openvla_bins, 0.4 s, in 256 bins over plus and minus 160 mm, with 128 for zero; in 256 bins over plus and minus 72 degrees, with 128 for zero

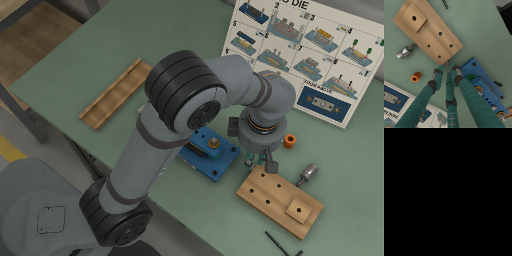R 156 82 947, 4 48 88, -62 70 -36, 21. Camera 970, -4 -48 -88

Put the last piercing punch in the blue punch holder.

128 129 130 128 128 128 43
